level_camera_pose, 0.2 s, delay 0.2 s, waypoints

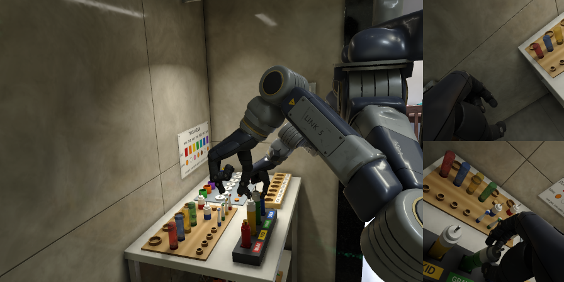R 124 409 932, -2 100 0, -89 -1 45, 26, tips 14 27 124, 24 67 125, 5 68 125, -10 42 56, -22 42 51. L 27 242 594, 0 100 0, 93 0 -37, 14, tips 15 -27 124, 15 -67 126, 6 -44 74, -10 -40 66, -21 -39 60. Base. Camera 545, -1 23 97, 100 6 0
R531602483498600500411499545026t500500500i500500500m500500500r500500500l500500500 L507561399500600500593500463014t500500500i500500500m500500500r500500500l500500500 B500500500

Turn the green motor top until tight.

R531602483500600500404500472035t501495500i500505500m501505500r500498508l500498504 Lt500501500
